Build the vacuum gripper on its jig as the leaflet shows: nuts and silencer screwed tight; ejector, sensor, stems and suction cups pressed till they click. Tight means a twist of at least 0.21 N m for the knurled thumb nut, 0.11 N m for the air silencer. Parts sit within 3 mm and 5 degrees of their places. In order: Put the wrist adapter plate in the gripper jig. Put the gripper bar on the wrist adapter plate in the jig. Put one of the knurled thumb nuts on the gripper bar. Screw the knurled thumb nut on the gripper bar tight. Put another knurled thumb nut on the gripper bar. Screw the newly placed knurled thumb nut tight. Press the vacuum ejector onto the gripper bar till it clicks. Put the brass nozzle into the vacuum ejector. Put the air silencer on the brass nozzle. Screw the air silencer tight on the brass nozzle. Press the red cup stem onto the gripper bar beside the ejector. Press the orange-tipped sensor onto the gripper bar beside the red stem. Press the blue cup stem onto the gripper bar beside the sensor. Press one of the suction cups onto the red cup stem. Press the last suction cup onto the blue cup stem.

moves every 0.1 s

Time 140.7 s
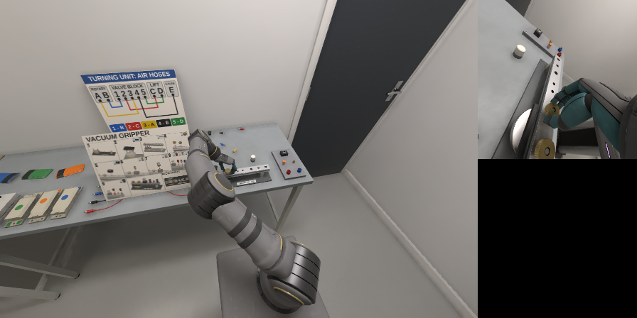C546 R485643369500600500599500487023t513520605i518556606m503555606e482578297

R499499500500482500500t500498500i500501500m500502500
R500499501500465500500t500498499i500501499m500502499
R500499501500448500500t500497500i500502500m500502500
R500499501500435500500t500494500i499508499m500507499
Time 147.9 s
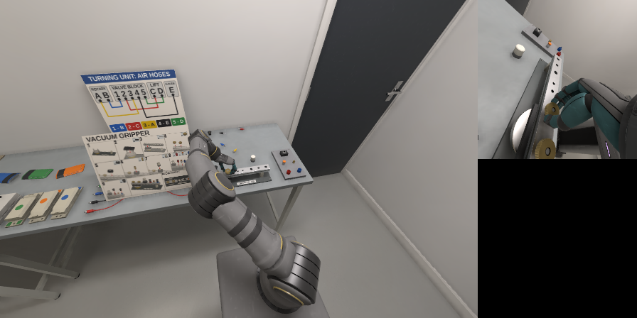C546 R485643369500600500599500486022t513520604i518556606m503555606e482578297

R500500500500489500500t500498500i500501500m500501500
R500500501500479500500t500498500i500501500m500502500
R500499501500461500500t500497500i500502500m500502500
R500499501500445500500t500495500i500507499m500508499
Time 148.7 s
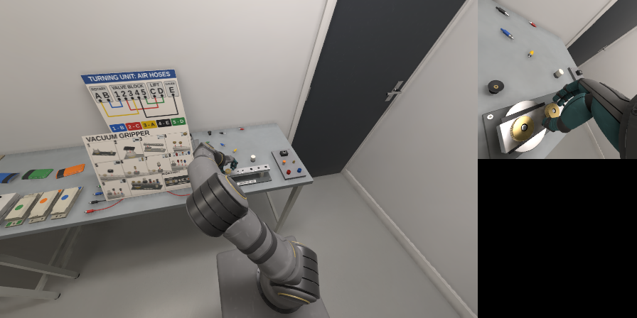C546 R484643369500600500568500573036t513515604i518564605m503564605e490560282

R499501498500430500500
R499501498500433500500
R500499499500443501500
R501498500501454501500
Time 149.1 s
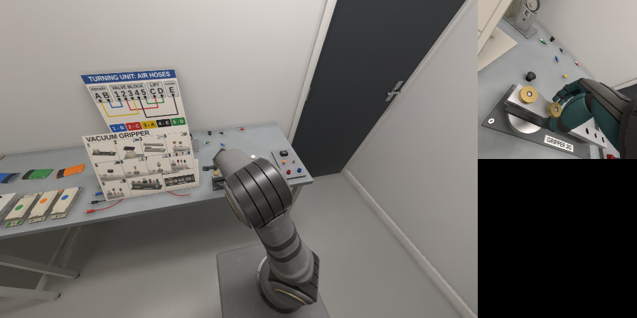C546 R484644368501600498500502600036t513515604i518564605m503564605e507551283

R501497501501462501500e543493516
R501497501501466501500
R501498501500466500500e538500518
R501498501500465501500
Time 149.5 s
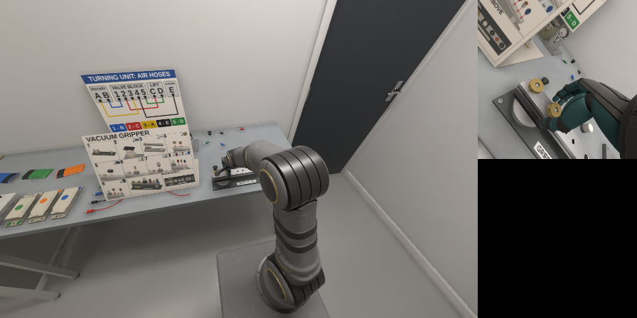C546 R484644368501600500460501592036t513515604i518564605m503564605e520549288

R500498501500462501500
R500497501500460502500e536509523
R500497502499451502500
R500497501499441502500
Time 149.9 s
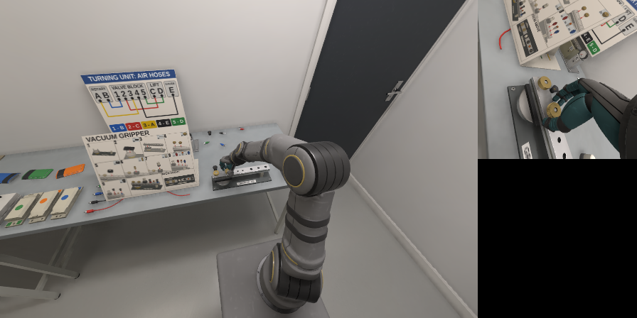C546 R484644368502600500424501565036t513515604i518564605m503564605e532551295

R500498501499433502500
R501498501499429502500
R502499501499428502500
R503500501499428501500
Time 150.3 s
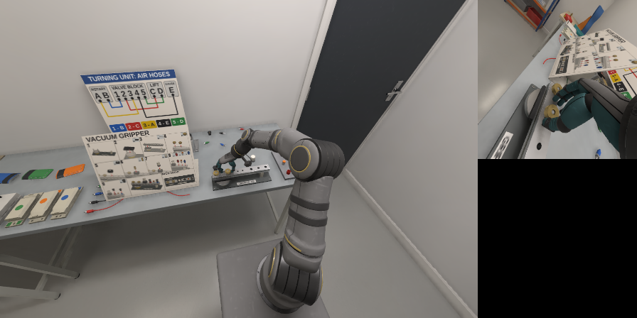C546 R483643368501600501400501494036t513515604i518564605m503564605e539562309

R503500500499428500500
R503501500499430499500t500503500i500497500m500498500
R503501500499447499500t500506500i500494500m500495500
R502501500498467499500
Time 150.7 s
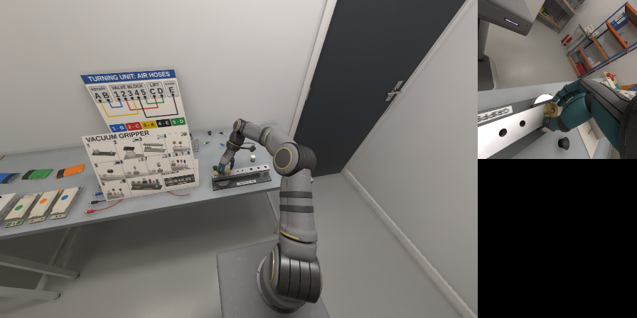C546 R484643368500600501432500426031t513518604i518561606m503562605e533576321

Rt500504500i500494500m500495500
Rt499498500i500494500m500495500
R501499500500499500500i500494500m500495500
Ri500499500m500495500
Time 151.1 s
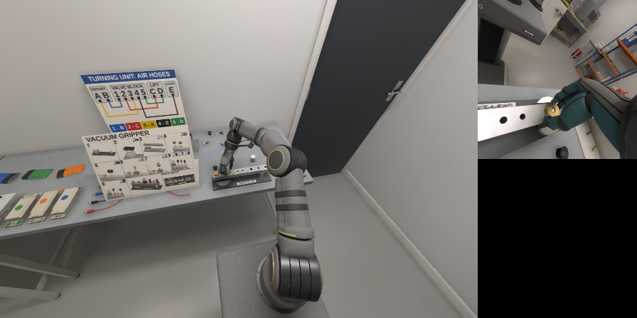C546 R484643368500600500442500418025t513517604i518555606m503555605e531580323

R501500500m500495500
Rt500502500i500496499m500499500
Rt501508499i500492498m500499499
Rt501513497i500490497m500497498
Rt501511498
Ri499491498m500496499
R501499500500510500500
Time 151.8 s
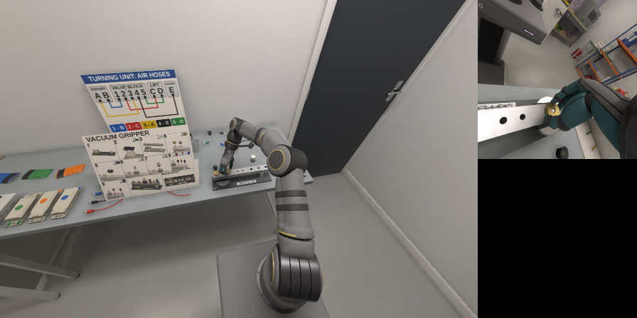C546 R484643368500600500442500419021t513519604i518554606m503553605e531579323

R500499500500530500500
R500499501500549500500i499491497
R500500501500562500500t501512498i499490497
R500499501500567500500t501514497i499489497
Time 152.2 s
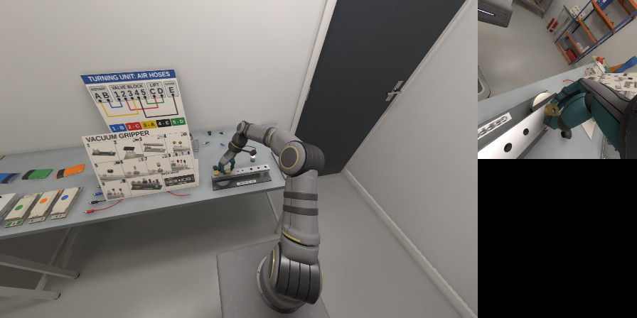C546 R484643368500600500410500457021t512519605i518553606m503552605e537571318

R500499501500570500500t502516496i499488496m501496498
R500499501500570500500
R501500501500569501500
R501500500501566501500i500489496
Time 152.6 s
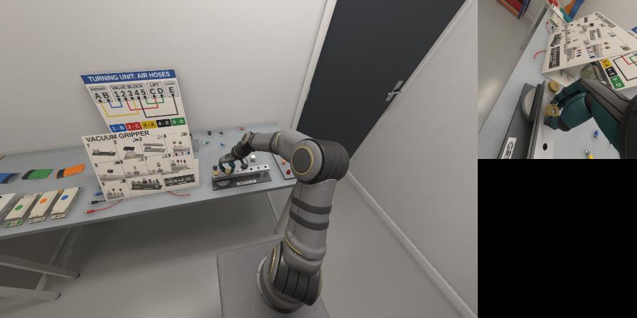C546 R483643369500600499406500533021t511519604i518552606m504553605e538558304

R501500500501561500500
R501500500500556499500
R501500500500548500500
R501499499501541500500
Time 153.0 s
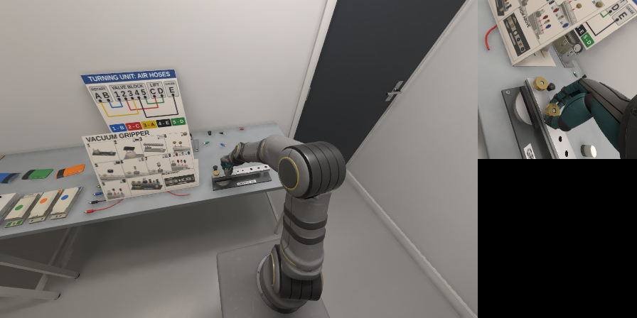C546 R484644369501600499443501582020t511520604i519553606m504554605e528550293

R500499499501536500500t505514497i498488496
R500499499500533500500e463499480
R500500499500535500500
R500500499500539499500e459506482
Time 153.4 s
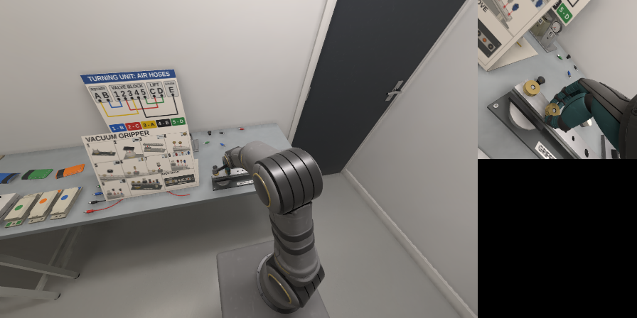C546 R484643369499600499478501598020t511521604i518554606m504554605e516549286

R500500500500544499500
R500499500501551498500
R500499500501558498500
R500498500501564497500
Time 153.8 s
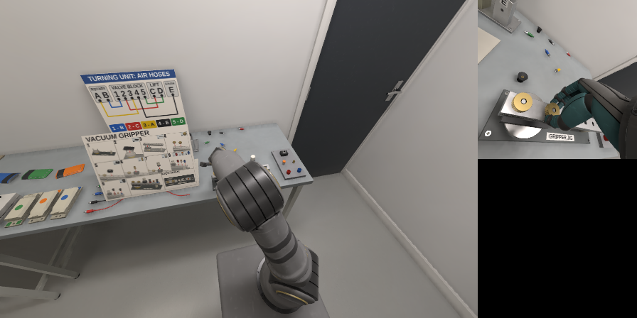C546 R484643369498600499535502594020t512521604i518554606m504554605e502553281

R500499500501567498500
R500499500501569498500
R500499499500569498500
R500499499500569499500t505514496
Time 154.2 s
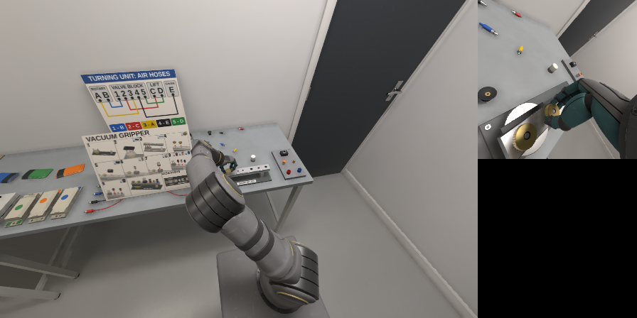C546 R485643369499600501590500543021t510520604i518553606m504554605e487564285

R500500498499568499500
R500500497499555499500
R500500496498534499500
Rt505513497m500492497
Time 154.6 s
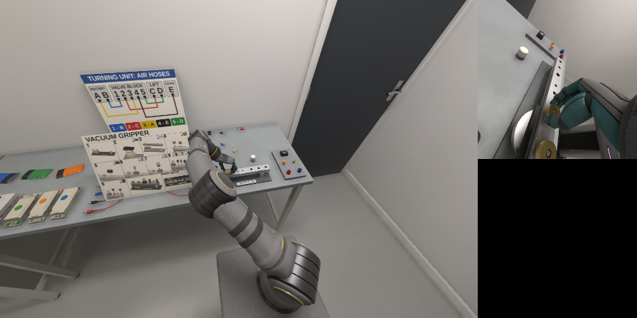C546 R485643369500600500599500488020t513521604i518552606m504555606e483577296

R499500496499505500500
hold
hold
hold
R498500497499498500500t500509498i499492497m500495498
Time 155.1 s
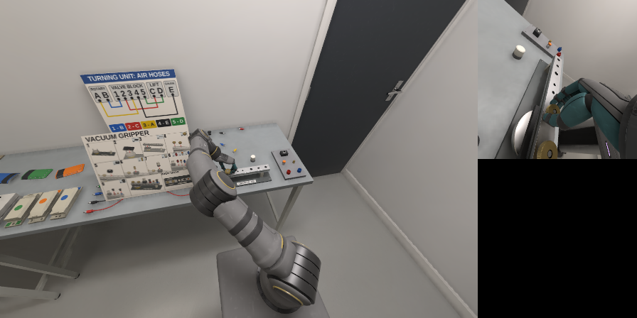C546 R485643369500600500599500485019t516521604i518552606m504555605e483578298

R498501497499495500500t500503500i500498500m500498500
R498501497500489500500t500499500i500501500m500501500
R498501498500482500500t500499500i500501500m500501500
R498501499500468500500t500498500i499501500m500502500
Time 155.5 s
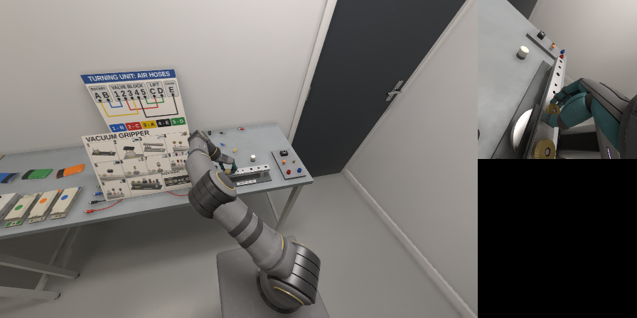C546 R485643369500600500600500494023t516520604i519555606m504557606e483576296

R499500500499454500500t500497500i499501500m500502500
R499500500499444500500t499494500i499507499m500506500
R499500499499442500500t497504500i499497499m500496499
R499500499500455500500t497506500i500497499
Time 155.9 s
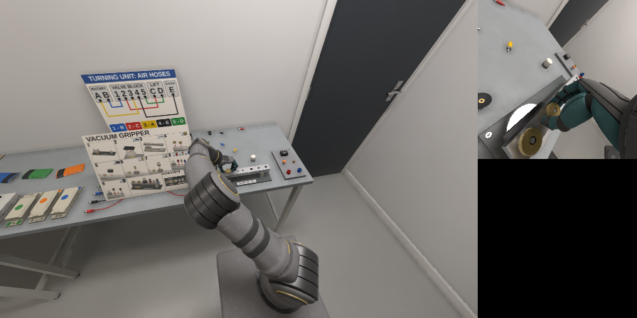C546 R484644369500600500589500545029t515517605i518558606m504560606e486566287

R499500499500472500500i500499500
Rt499501500i500499500m500499500
Rt500511497i499490497m500496498
Rt501522493i499483495m500492497
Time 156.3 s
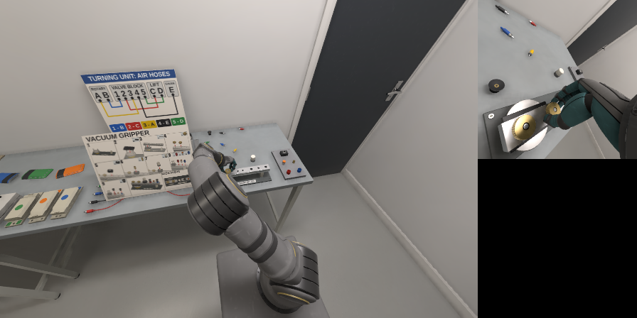C546 R484644369500600500576500565022t514522605i518556606m504557605e489562283

Rt502529488i499478492m500489496
hold
Rt502528488m501488495
Ri500479491
hold
Rt501525490i499481493m501489496
Rt501527489i498480492
R501499500500508500500t501528488i498479492
R501499500500523500500m500488495
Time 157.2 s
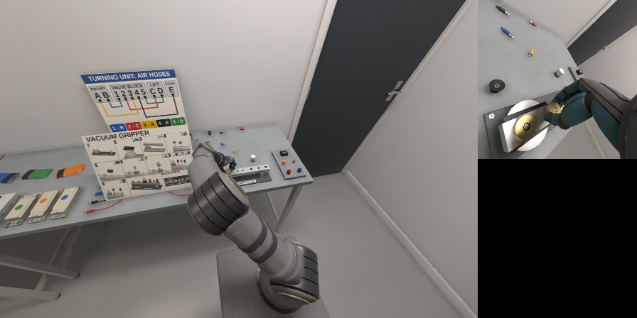C546 R484644369500600500577500564019t514524604i516555605m504556605e488562283

R502500499500538500500
R502500498500547500500
R502500497500551500500
R502500496500552500500
